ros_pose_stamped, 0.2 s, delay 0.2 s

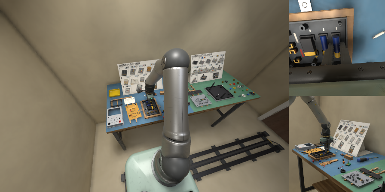R 531 -41 38, 0 0 -100, 100 0 0, 13. Base. Head -14 48. Camera 9 131 727, 64 -16 -75, -24 -97 0
pose: {position: {x: 0.5306, y: -0.0407, z: 0.0378}, orientation: {x: 0.707, y: 0.707, z: 0.003, w: 0.000}}
gripper: {position: 0.0126}
base: {forward: 0.0000, left: 0.0000, turn_left: 0.000}
head: {pan: -0.245, tilt: 0.845}

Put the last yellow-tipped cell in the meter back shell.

pose: {position: {x: 0.5303, y: -0.0411, z: 0.0357}, orientation: {x: 0.708, y: 0.706, z: 0.003, w: 0.000}}
gripper: {position: 0.0000}
base: {forward: 0.0000, left: -0.0001, turn_left: 0.000}
